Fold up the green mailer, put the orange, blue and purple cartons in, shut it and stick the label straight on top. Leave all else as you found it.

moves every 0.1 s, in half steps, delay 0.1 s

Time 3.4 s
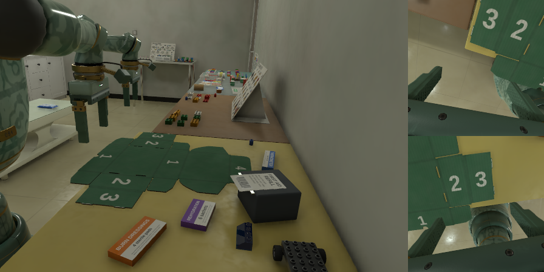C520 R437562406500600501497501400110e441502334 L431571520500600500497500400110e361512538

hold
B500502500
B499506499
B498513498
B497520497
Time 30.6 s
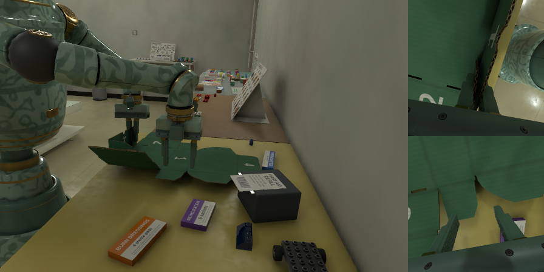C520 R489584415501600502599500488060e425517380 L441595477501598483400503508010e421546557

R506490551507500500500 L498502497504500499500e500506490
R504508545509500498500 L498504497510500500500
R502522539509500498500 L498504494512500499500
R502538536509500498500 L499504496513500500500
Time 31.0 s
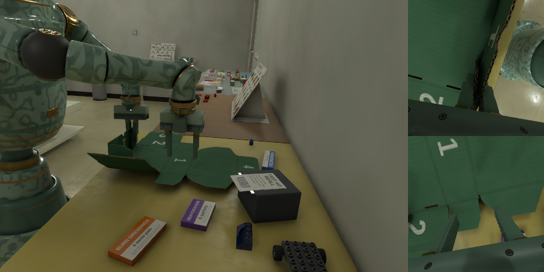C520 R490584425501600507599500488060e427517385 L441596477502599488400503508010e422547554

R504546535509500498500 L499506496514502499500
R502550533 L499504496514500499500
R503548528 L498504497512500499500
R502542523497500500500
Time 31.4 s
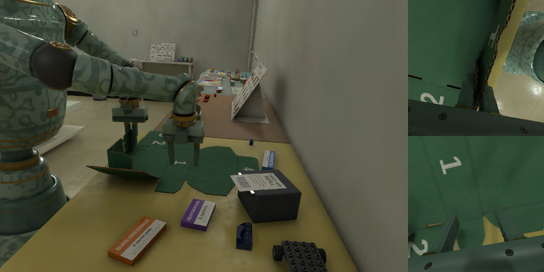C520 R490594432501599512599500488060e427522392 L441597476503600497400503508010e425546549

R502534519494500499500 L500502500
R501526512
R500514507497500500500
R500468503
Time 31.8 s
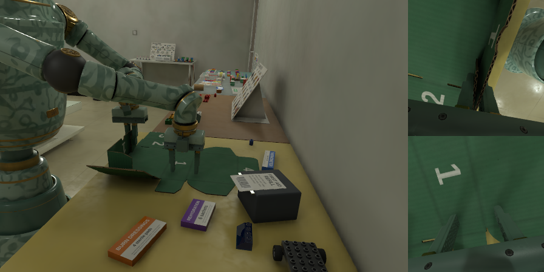C520 R491601436501600509599500488060e427526401 L441597476503600499400503509010e425545548

R498420501
R493394500e510446447
R479396506e506446445
R450422513e496458435
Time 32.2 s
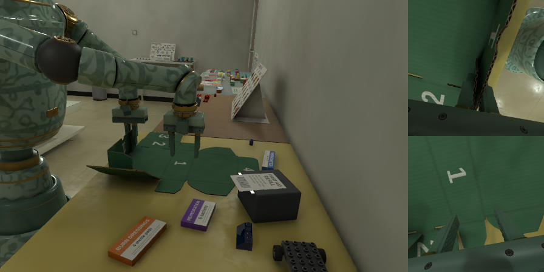C520 R490585436502600509599499488060e428520395 L441597476503600499400503509009e425545548

R420454517503500500500
R401478522504500499500
R392494523
R391500524503500500500
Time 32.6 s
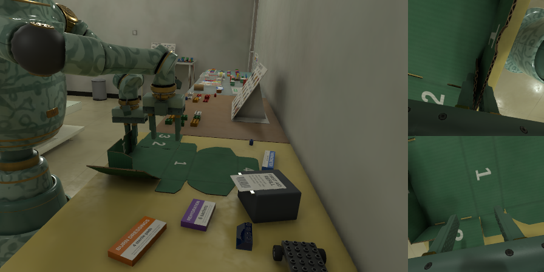C520 R473576441503599510599498488060e426514381 L441597476503600499400503509009e425545548

R391500524503500500500
R392502526503500500500
R394506525503500500500
R406522521503500500500
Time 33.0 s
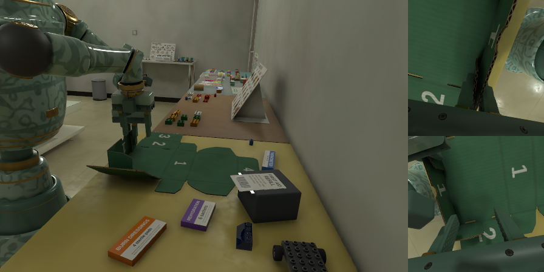C520 R451576446505599512599497488060e422514373 L441597476503600499400503509009e426545548

R425542516503500500500
R453560510
R478572504
R493574500
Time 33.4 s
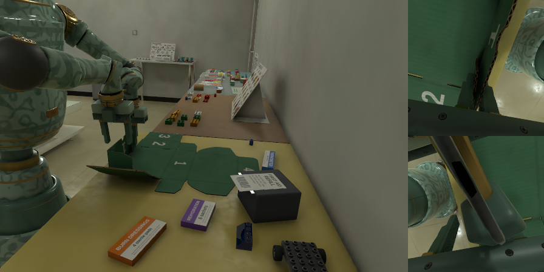C520 R438586449505599513599496488060e420520372 L441597476503600499400503509009e426545548

R499568498
R499542498
hold
hold
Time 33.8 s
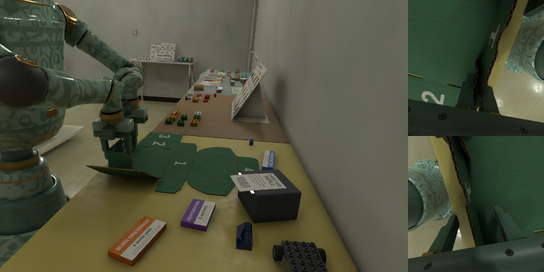C520 R438598449505599513599497488060e417528373 L441597476503600499400503509009e426545548

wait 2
R500500500500500500460
R499500498502500499460
R499500498502500499460
R500498500499500498480
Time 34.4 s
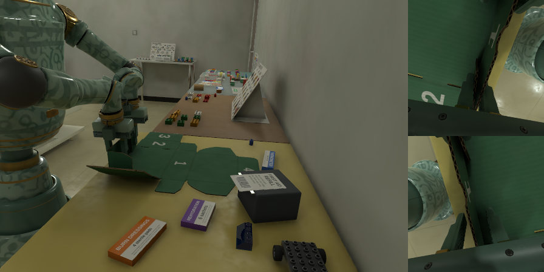C520 R438598449505599514599496488020e417528373 L441597476503600499400503509009e426545547

hold
hold
R500500500500500500500
hold
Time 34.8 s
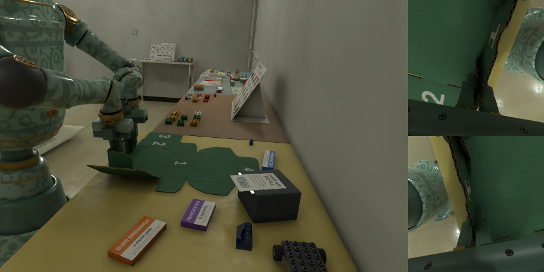C520 R438598449506599514599496488003e417528373 L441597476504600499400504509009e425545548

hold
hold
L497480500501500502540
R500498500 L497454500501500502540
L500422497500500500540
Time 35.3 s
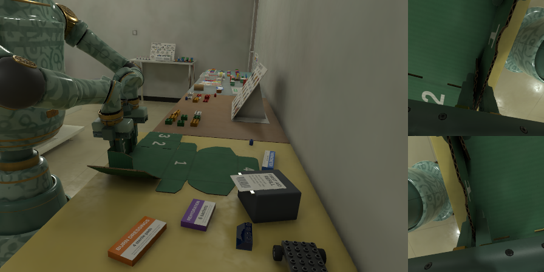C520 R438598449505599515599496488003e417528372 L441597476503600500400503509011e426545548

L504410502500500500518
L520424510498500501500
L540454520e511472514
R500496500504500502500 L564486532497502502500e494496519
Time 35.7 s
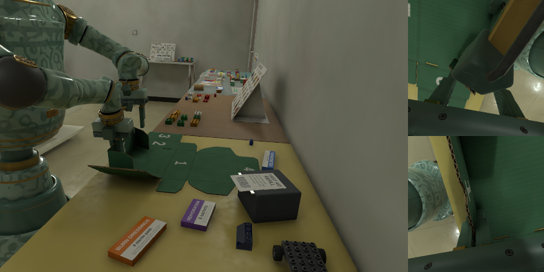C520 R438598449506599513599496488003e417528373 L442580477504600499400504509060e433534549

R499492498508500501500 L582508539497502502500e487510520
R499492498512500499500 L591516544497502502500
R498492497512500499500 L592518546496502501500
R498492497512500499500 L592518546496502501500
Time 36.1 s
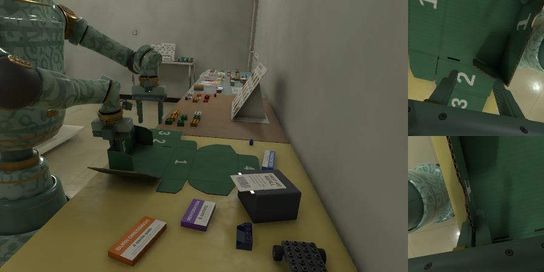C520 R438597449506598518599496488003e415528370 L459580484501600497401502510060e431534552

R499492498512502499500 L592518546496502501500
L592518543
L592520543497502500500
L591520544496502501500
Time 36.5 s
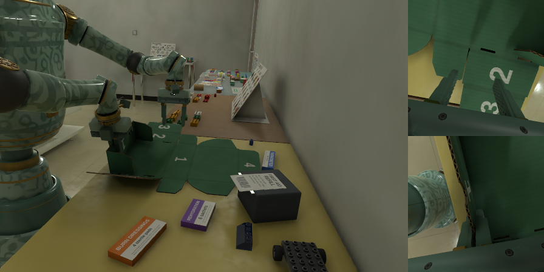C520 R438595448507597524599496487003e413529366 L478584493499600494401500511060e432534551

L588522544
L564530529498500497500
L538540514498500497500
L517552502
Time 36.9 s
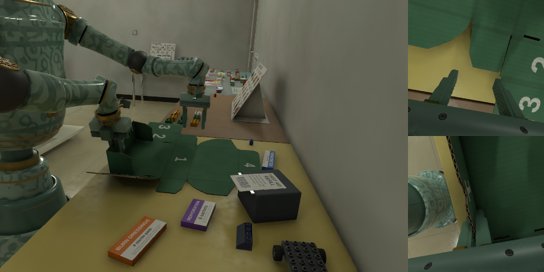C520 R438595448507597524599496487003e413529366 L496589501498600492401499512060e435533543

L505554496
L499532486
L497502480
L496480478
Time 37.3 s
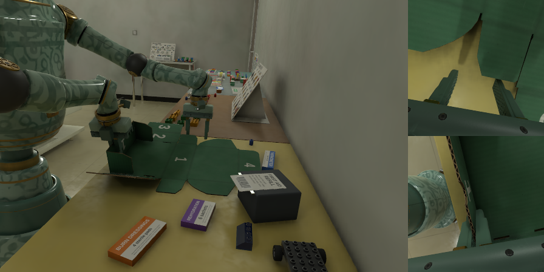C520 R438596448507597524599496487003e413529366 L498599500499600491401500512060e435535538

L496472478
L495466474
L496462468
L494462462
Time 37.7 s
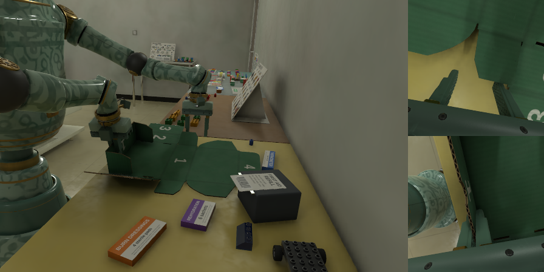C520 R438596448507597524599497486003e413529366 L498594496499600492401500512059e436533537

L493464458
L494472452498500501500
R500500503500496500500 L494482449496500501500
R498504504496496501500 L493498450496500501500
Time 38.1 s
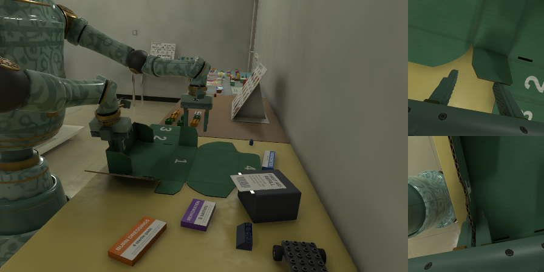C520 R438596448507597524599496486003e413529367 L496587488499600491401500512060e437531534

R498506504491498502500 L495512456496500501500
R498506504491498502500 L494526459496500501500
R500506503491498502500 L496534461
R500506503491498502500 L496540465
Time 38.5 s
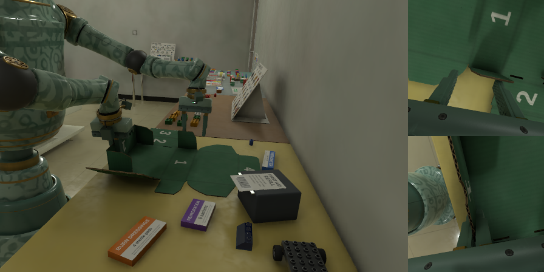C520 R438597448506598518599496487003e415528370 L495589478498599488401500513060e437531527

R500504503493498500500 L497542470
L496540475503500498500
L497532482506500498500
L497526490506500498500
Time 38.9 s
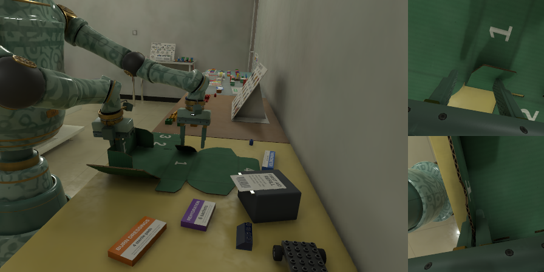C520 R438598449506599514599496487003e417528372 L494598471498599489401500513060e436532518

L498522494
hold
L499504498
hold
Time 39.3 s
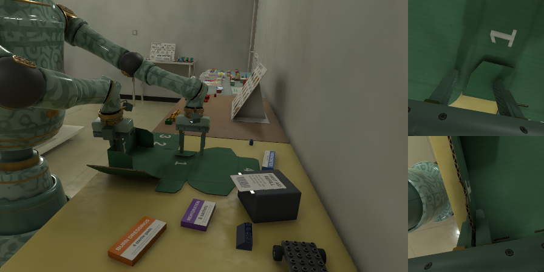C520 R438598449506599514599496487003e417528372 L494602470499600491401500513059e435532513

hold
R499502498 L505456504500498500540
R499506498 L509412508500498500540
R498508501 L505398516503500500529
R498510501 L494412525506502505500
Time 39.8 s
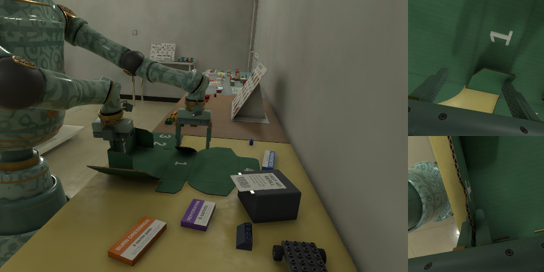C520 R438598449506599515599496488003e417528372 L495593470499600491401500512100e437530517

R498512501 L470444540510500513500
R498516501 L450478550513500518500
L457518542514500515500
L475546524507502510500
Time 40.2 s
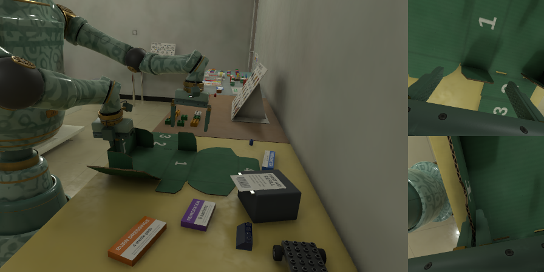C520 R438598449506599514599495487003e417528372 L489581478492600498401493512105e438529525

L492562509
L498562504501500502500
L501540502
L500514500
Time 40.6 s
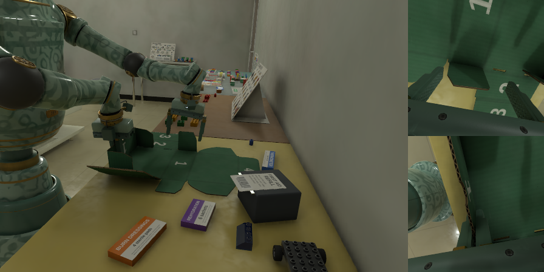C520 R438598449506599514599495487003e417528372 L486593481488599501402488512105e436534524

hold
hold
R498518501 L496502501
L488504501
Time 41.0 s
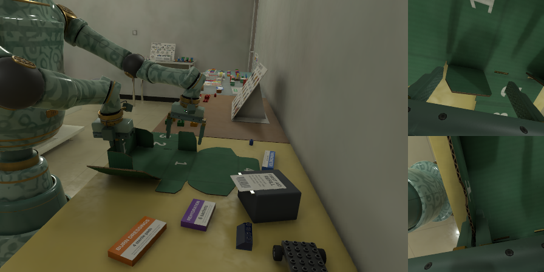C520 R438598449506599514599495487003e417528373 L486595481488599502401488512105e436534524

L487498502
L491488502
L488484501500498500500
L486480501
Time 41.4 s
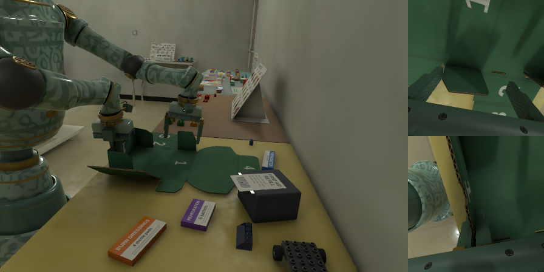C520 R438599449506599514599496488003e417529373 L484594481489599502401489512106e435536527

L482480503501496502500
R500514500498502501500 L480480503500496503500
L476480501
L472480503500496503500
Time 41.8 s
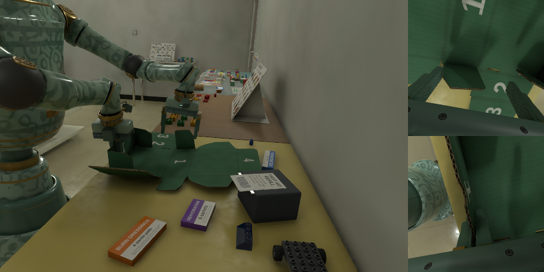C520 R438599449505599514599496489003e417529373 L481589482489599501401489510107e435536531

L467480502501496502500
L461484502500496503500
L456488501500494503500
L451492502
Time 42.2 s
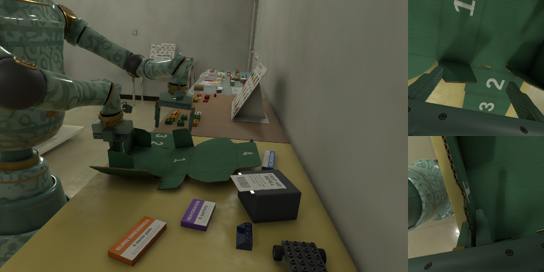C520 R438599449505599514599496489003e417529373 L476584482491600501401491507107e434536537

L448498501500496507500
L450502500500494507500
L452510499
L454514499500496507500
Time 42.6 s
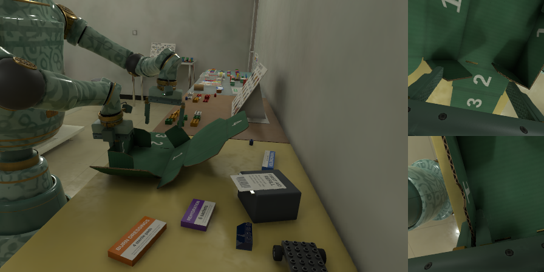C520 R438599449505599514599496489003e417529373 L467581482493600501400492504106e433535543

L459518498499496508500
L466520501
L473520500499498508500
L478522501500498507500
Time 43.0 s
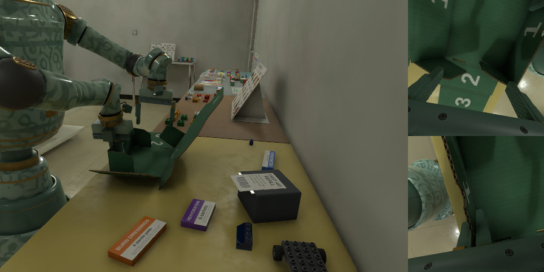C520 R438599449505599514599496489003e417529373 L459582482493600500400493501105e432536547

L486520501499498506500
L493520500500500503500
hold
hold
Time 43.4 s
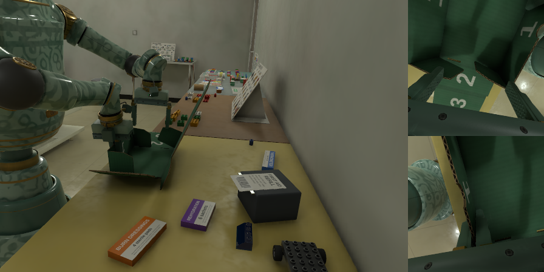C520 R438599449506599514599496489003e417529373 L456583482495600500400495500105e431537548

hold
L504506502
L512496503
L528484504499504508500
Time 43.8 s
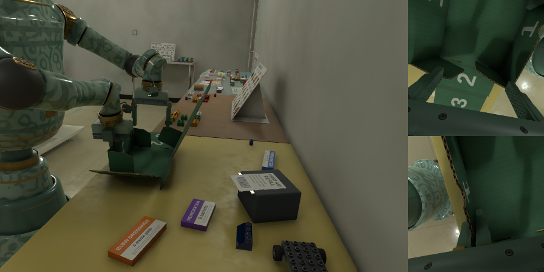C520 R438599449506599514599496489003e417529373 L457582482495600501400495501105e431537548

L544474505500506510500
L560468507500508510500
L566470508499510508500
L544480505
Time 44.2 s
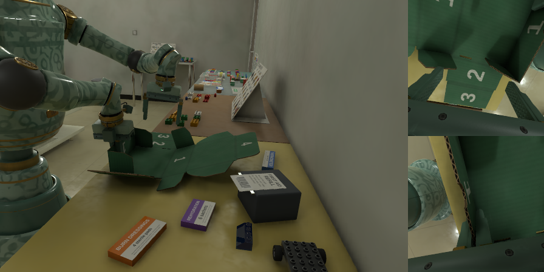C520 R438599449506599513599496489003e417529373 L467577483489599501401489505105e435532545

hold
L503500500500500500500
hold
L500500500
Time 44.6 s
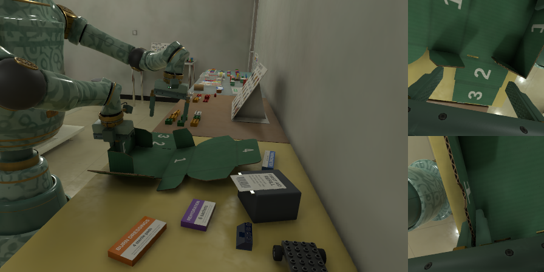C520 R438599449506599513599496489003e417529373 L471576484488599501401488508105e437530542

L504500495500500500460
L524508472500502500460
L546516445500504500462
L554528435
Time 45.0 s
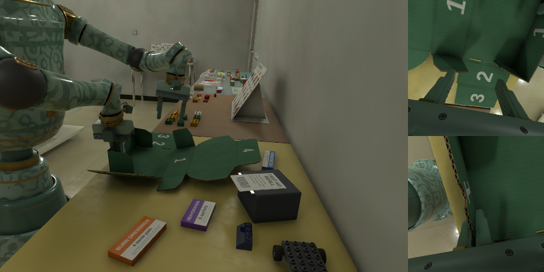C520 R438599449506599513599496489003e417529373 L475577480487599501401487509064e437530539

L547542442499504498500
L533558460
L521570474
L515572484500500497500
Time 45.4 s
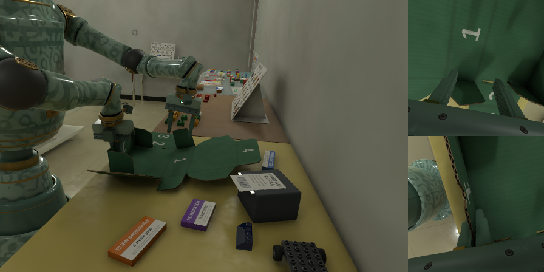C520 R438599449506599513599496489003e417529373 L483586469487599501401487511060e438530519

L512568489
L506558495
L502548499
L500530500
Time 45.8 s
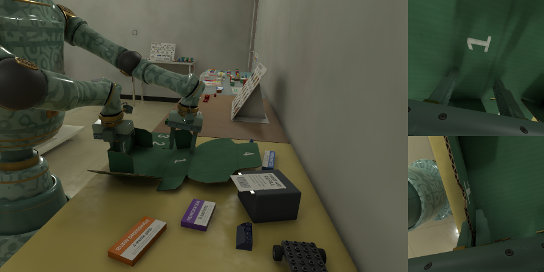C520 R438599449506599513599496489003e417529373 L485600467488599501401488511060e435531510

L499506498
L494460499
L486422501
L465410504496500498500
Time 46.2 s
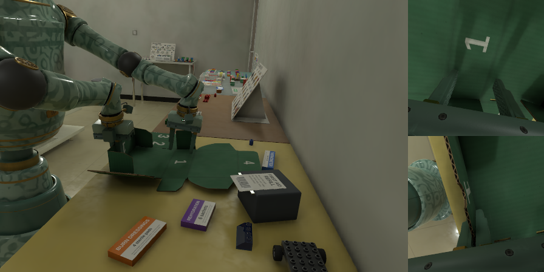C520 R438599449506599513599496489003e417529373 L484596467488599501401488511060e435532510

L445418504494500495500
L426436508492500493500
L412454509491500494500
L403474510488500494500
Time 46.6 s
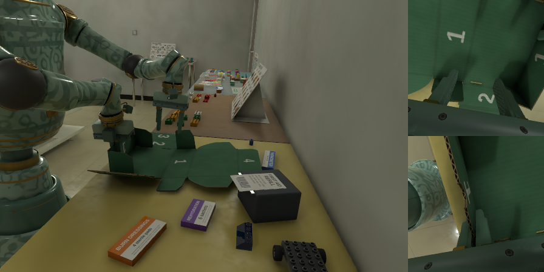C520 R438599449506599513599496489003e417529373 L472581469494600496401494511060e435535528

R499508498 L397488510488500494500
L396498508488500494500
L400506507488500494500
L418524507491500494500
